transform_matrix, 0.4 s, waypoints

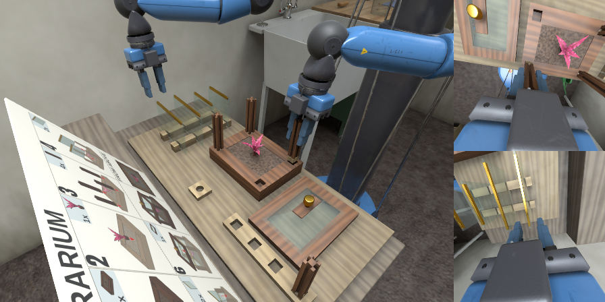R 529 -400 178, 1 15 -99, 100 -5 0, 33. L 357 -18 140, 15 -1 -99, -4 -100 0, 23. Base. Camera 809 249 540, -48 -57 -67, -76 65 -2
right matrix: 0.045 0.999 0.008 0.529 0.988 -0.045 0.147 -0.400 0.147 0.001 -0.989 0.178; gripper: 0.033
left matrix: 0.988 -0.044 0.151 0.357 -0.044 -0.999 -0.007 -0.018 0.151 0.000 -0.989 0.140; gripper: 0.023
base: 0.000 0.000 0.000

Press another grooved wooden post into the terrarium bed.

right matrix: 0.045 0.999 0.007 0.529 0.988 -0.046 0.147 -0.400 0.147 0.001 -0.989 0.178
left matrix: 0.988 -0.035 0.151 0.354 -0.035 -0.999 -0.005 -0.017 0.151 0.000 -0.989 0.135; gripper: 0.000
